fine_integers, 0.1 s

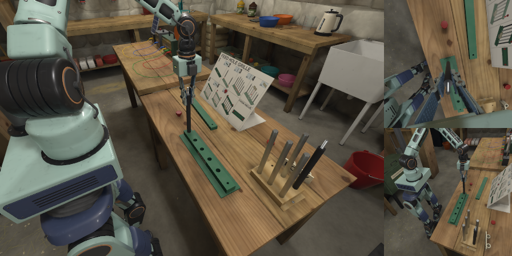R 435 166 218, -1 0 -100, 100 -3 -1, 19. Base. Camera 124 -415 621, 37 66 -65, 86 -50 -1
43534,16602,21815,-22530,-21791,39,1900,0,0,0

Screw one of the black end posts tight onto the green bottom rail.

43588,16471,22015,-27129,-15850,-42,20,-5,3,0
